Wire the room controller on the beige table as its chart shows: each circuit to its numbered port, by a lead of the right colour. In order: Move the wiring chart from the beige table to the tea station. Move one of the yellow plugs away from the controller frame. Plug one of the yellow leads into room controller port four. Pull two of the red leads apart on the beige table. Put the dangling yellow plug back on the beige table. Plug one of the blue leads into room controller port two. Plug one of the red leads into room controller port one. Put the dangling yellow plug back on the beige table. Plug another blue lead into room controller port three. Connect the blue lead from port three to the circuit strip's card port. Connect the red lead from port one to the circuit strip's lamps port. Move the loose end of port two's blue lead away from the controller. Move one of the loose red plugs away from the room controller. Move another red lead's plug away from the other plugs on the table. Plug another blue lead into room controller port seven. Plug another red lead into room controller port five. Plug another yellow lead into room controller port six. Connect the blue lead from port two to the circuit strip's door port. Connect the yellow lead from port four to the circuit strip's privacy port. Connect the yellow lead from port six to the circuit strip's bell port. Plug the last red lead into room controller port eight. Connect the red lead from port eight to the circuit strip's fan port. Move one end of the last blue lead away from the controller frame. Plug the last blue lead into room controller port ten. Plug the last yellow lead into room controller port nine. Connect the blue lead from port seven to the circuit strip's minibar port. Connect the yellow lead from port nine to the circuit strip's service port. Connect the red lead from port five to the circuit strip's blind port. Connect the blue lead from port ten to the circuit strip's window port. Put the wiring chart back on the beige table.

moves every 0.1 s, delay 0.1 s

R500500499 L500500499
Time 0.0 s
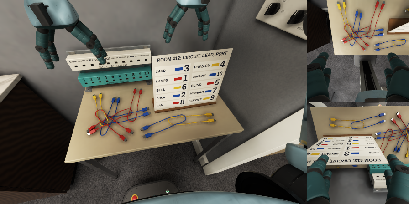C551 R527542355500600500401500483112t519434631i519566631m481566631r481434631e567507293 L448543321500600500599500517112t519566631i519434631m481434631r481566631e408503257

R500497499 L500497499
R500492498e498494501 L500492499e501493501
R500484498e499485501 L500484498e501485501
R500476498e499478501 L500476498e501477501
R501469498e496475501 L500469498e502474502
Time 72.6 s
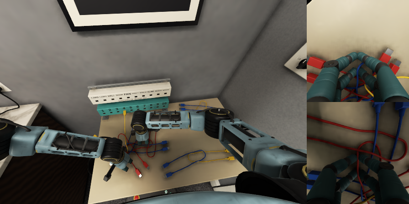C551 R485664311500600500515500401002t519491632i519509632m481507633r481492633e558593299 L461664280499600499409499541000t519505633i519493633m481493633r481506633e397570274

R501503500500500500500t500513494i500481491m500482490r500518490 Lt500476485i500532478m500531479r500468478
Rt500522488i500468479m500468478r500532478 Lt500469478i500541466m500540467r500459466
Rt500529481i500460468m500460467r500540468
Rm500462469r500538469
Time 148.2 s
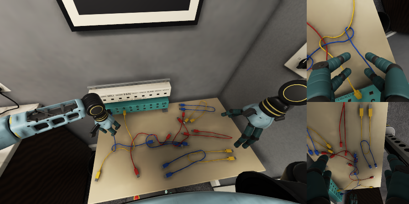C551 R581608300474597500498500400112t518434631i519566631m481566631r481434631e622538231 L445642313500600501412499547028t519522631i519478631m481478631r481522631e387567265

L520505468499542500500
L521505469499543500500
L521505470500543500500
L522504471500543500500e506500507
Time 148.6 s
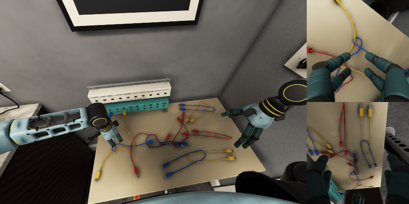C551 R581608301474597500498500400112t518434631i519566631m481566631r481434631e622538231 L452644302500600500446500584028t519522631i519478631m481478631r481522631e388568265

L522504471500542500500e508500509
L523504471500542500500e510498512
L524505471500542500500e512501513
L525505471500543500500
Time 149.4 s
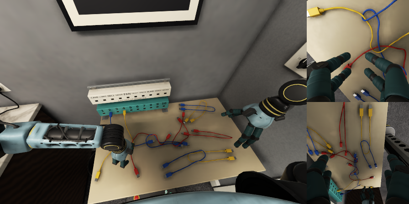C551 R581608301474597500498500400112t518434631i519566631m481566631r481434631e622538231 L469647283499600500544500590028t519522631i519478631m481478631r481522631e397570275

L518516480500527500500
L510519488500515499500
L503516494500507499500
L500509498
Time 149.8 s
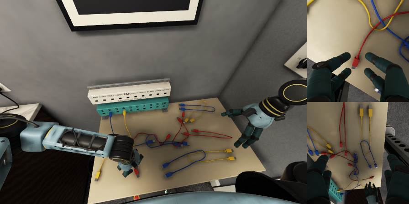C551 R581608301474597500498500400112t518434631i519566631m481566631r481434631e622538231 L474653277499600500569500572028t519522631i519478631m481478631r481522631e402573278

hold
hold
L500501499500501500500
L500507500500509500500
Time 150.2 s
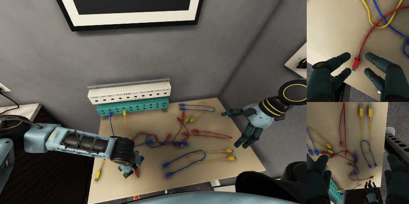C551 R581608301474597500498500400112t518434631i519566631m481566631r481434631e622538231 L475654277500600500570500571028t519522631i519478631m481478631r481522631e403573278

L500513500500518500500
L500519501501523500500
L500521500501522500500
L500520500501515500500
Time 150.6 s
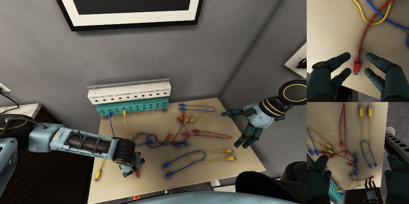C551 R581608301474597500498500400112t518434631i519566631m481566631r481434631e622538231 L475660277500600501584500554028t519522631i519478631m481478631r481522631e405574279

L500516499
L499510499
L499504499500500500500
L499501499
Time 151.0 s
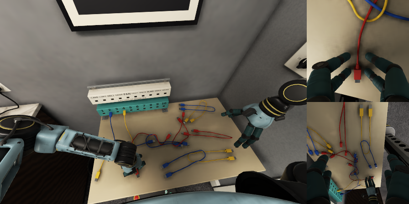C551 R581608301474597500498500400112t518434631i519566631m481566631r481434631e622538231 L475665277499600501588500548028t519522631i519478631m481478631r481522631e407576279

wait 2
Lt500495500i500505500m500505500r500495500
L500501499
Lt500495500i500505500m500505500r500494500
Lt500495500i500505500m500505500r500494500
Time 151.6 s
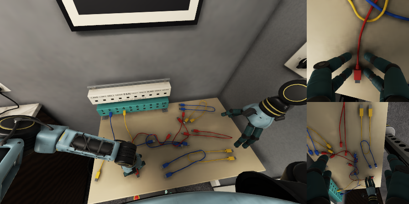C551 R581608301474597500498500400112t518434631i519566631m481566631r481434631e622538231 L475665277500600501588500548019t519518631i519482631m481482631r481519631e407576279

Lt500495500i500505500m500505500r500494500
Lt500495500i500505500m500505500r500494500
Lt500495500i500505500m500502500r500494500
Lt500495500i500505500m500500499r500499500
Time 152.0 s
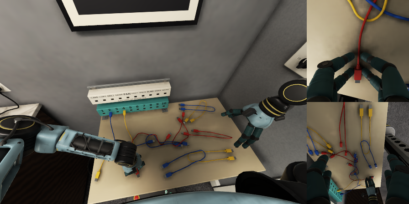C551 R581608301474597500498500400112t518434631i519566631m481566631r481434631e622538231 L475664277500600501588500548008t519512631i519487631m481486632r481516632e406576279

Lt500495500i500505500r500499499
Lt500494500i500505500
Lt500494500i500506500
Lt500493499m500499500
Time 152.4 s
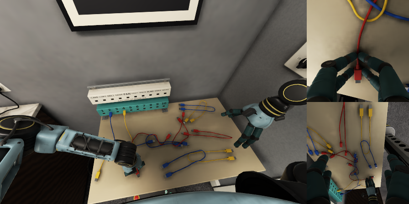C551 R581608301474597500498500400112t518434631i519566631m481566631r481434631e622538231 L475664277500600501588500548000t519507632i519491632m481485631r481516632e407576279

Li500508499
Lt500492496i500511495m500507498r500491497
L498502499t500481489i500526484m500524489r500476488
L498500499t500472481i500538471m500536478r500464477
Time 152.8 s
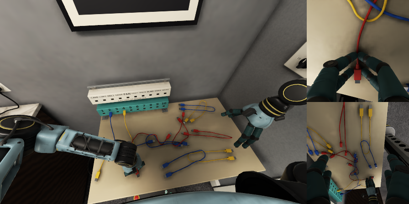C551 R581608301474597500498500400112t518434631i519566631m481566631r481434631e622538231 L475664277499600501588500548000t519506633i519492633m481485631r481513631e407576279

L499495499t500470479i500541467m500538474r500462473
L499488499t500471480
L496476499500497500500
L491468499500493500500
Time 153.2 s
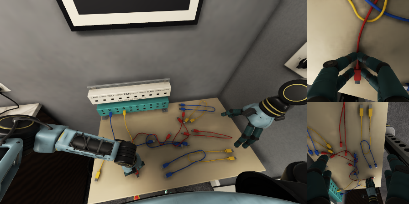C551 R581608301474597500498500400112t518434631i519566631m481566631r481434631e622538231 L475662277499600501588500548000t519504631i519493632m481487630r481512630e406574279

L479472499500483500500
L467481499500473500500
L458490498500465500500
L454495498500461500500
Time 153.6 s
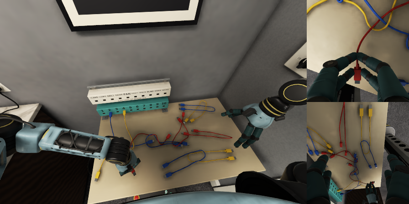C551 R581608301474596500498500400112t518434631i519566631m481566631r481434631e622538231 L467653277500600501575500566000t519504631i519493632m481487630r481512630e395569272

L452497498500460500500
L453497499499460500500
L457497506499460501500
L462496513499459501500
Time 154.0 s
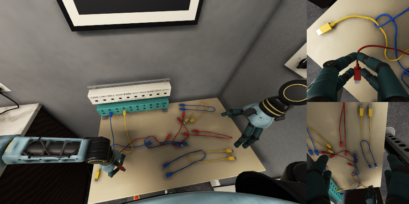C551 R581608301474596500498500400112t518434631i519566631m481566631r481434631e623538231 L452652277500600500536500593000t519504631i519493632m481487630r481512630e382567258

L467496522500459501500
L471495528500460501500
L473494532500460501500
L474494533500460500500e497492497
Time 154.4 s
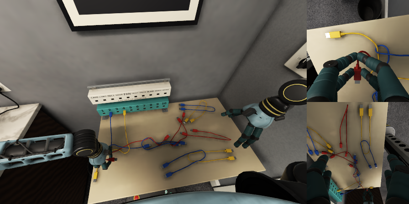C551 R581608301474597500498500400112t518434631i519566631m481566631r481434631e623538231 L440651285499600500488500599000t519504631i519494631m481487630r481512630e379565252

L474493533501459500500
L474493533501460500500
L474493532500460500500
L475493532500460500500
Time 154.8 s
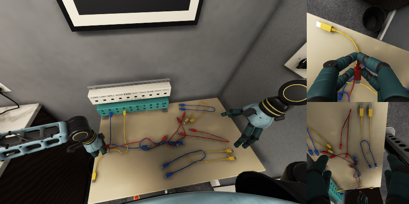C551 R581608301474597500498500400112t518434631i519566631m481566631r481434631e623538231 L432649297500600499443500582000t519504631i519494631m481487630r481512630e378563251

L480489531501460500500
L487486530501460500500
L494485529502460500500
L500488528503460500500
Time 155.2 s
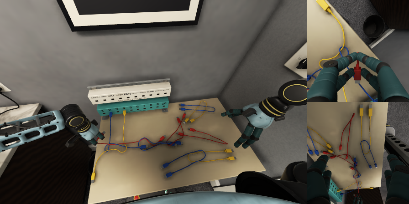C551 R581608301474597500498500400112t518434631i519566631m481566631r481434631e623538231 L425645308500600499411500546000t519503631i519494631m481487630r481512630e379563254

L504497528503460500500e509500517
L504505529503462500500
L502513532503469500500
L500515535503477500500
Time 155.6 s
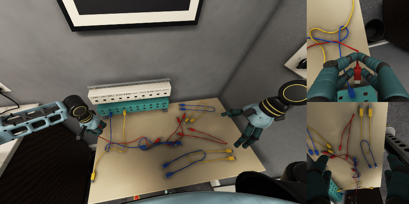C551 R581608301474597500498500400112t518434631i519566631m481566631r481434631e623538231 L426644318500600502400500500000t519503631i519494631m481487630r481512630e383564260

L498514532502487500500
L497510526
L497505515
L499502506
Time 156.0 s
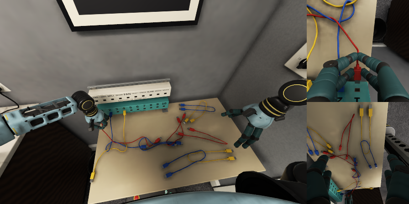C551 R581608300474597500498500400112t518434631i519566631m481566631r481434631e622538230 L426649329499600503401500485000t519503631i519494631m481487630r481512630e388567266

hold
hold
hold
hold
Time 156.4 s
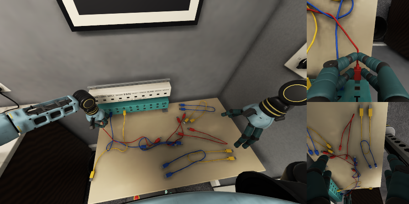C551 R581608300474597500498500400112t518434631i519566631m481566631r481434631e623538231 L426649330499600504401500485000t519503631i519494631m481487630r481512630e389567266

L499500500
L499499505
L498498509500499499500
L498498510
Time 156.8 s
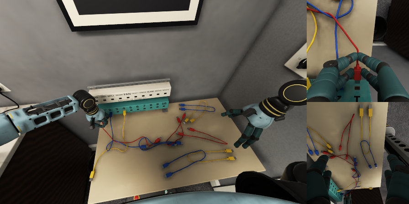C551 R581608300474597500498500400112t518434631i519566631m481566631r481434631e623538231 L425649331499600504401500485000t519503631i519494631m481487630r481512630e389567267

L498499509
L498499507
L499499506
L499499505
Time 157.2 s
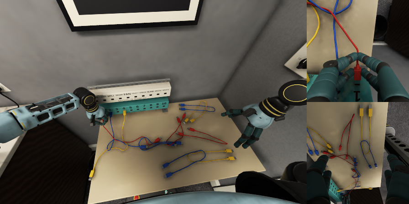C551 R581608300474597500498500400112t518434631i519566631m481566631r481434631e622538230 L425649334500600504401500484000t519503631i519494631m481487630r481512630e391568269

L499500504
L499500503
L499499502
hold
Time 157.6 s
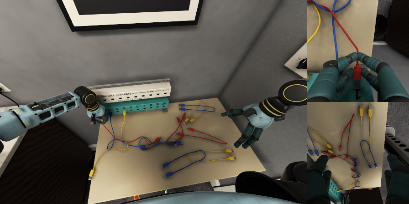C551 R581608301474597500498500400112t518434631i519566631m481566631r481434631e622538231 L425649335500600504401500484000t519503631i519494631m481487630r481512630e392568270

L499499501
hold
hold
hold
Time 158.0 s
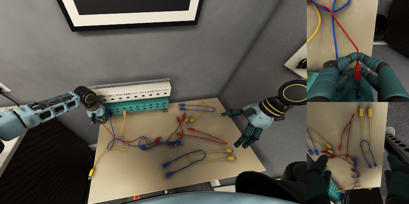C551 R581608301474597500498500400112t518434631i519566631m481566631r481434631e622538231 L425649336500600504401500484000t519503631i519494631m481487630r481512630e392568270

L499499504
L498499507
L498499511
L497499512
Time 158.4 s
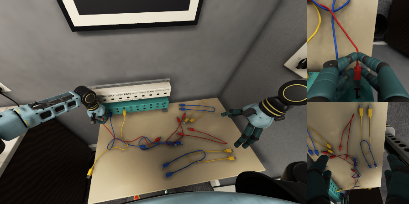C551 R581608301474597500498500400112t518434631i519566631m481566631r481434631e622538231 L425649337500600503401500484000t519503631i519494631m481487630r481512630e392568271

L497499513
hold
L499501504
L499500500
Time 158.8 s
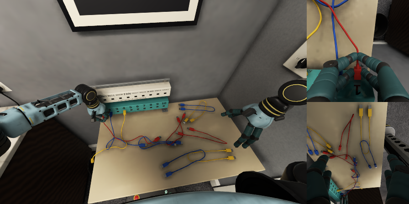C551 R581608301474597501498500400112t518434631i519566631m481566631r481434631e622538232 L424649339500600503401500484000t519503631i519494631m481487630r481512630e393569273

L499500499
hold
hold
hold
